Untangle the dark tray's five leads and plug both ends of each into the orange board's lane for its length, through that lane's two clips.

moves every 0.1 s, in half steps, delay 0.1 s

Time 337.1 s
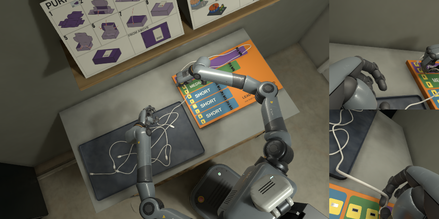C572 R509860409499600499401499487000t516536608i524552610m506545563r486543556e605792368 L470844357572564526547482414009t517472607i525436609m506456575r487459566e473794238

R498506500487506495500
R498510501480508491500
R495514503474510490500
R495514503474512490500
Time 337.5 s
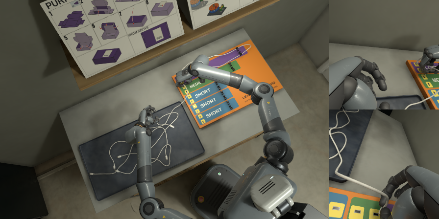C572 R509862409504599486400503493000t516536608i524552610m506545563r486543556e601794368 L470844357572564526547482414009t517472607i525436609m506456575r487459566e473794238

R498514501476512488500
R498512500482508490500i499490493r500500501
R498514500487504493500t503511495i499489492
R500518500493502496500t503513494i499487491
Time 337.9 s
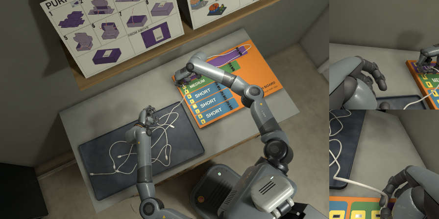C572 R508863409509595470400509499000t516536607i524552610m506545563r486543556e589795366 L470843357572564526547483414009t517472607i525436609m506456575r487459566e473793238

R502520499t504515493i499486490
R503522497t504517492i499485489
R502526499t504518491i499484488
R501522502
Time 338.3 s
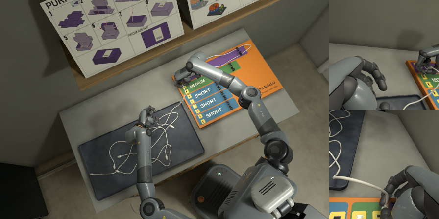C572 R508864408509594468400510499000t516535608i524551609m506545563r486543557e586796365 L470843357572564526547483414009t517472607i525436609m506456575r487459566e473794238

R499516504
R500510500500500500500
R503508495
hold
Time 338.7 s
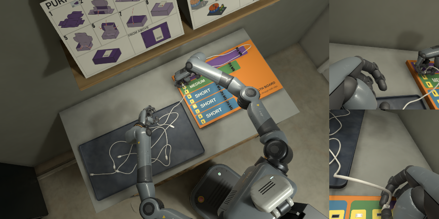C572 R508866409509594468400510499000t514536608i524551609m506545562r486543557e585797364 L470844357572564526547483414009t517472607i525436609m506456575r487459566e473794238

R502508500
R501508502
hold
hold
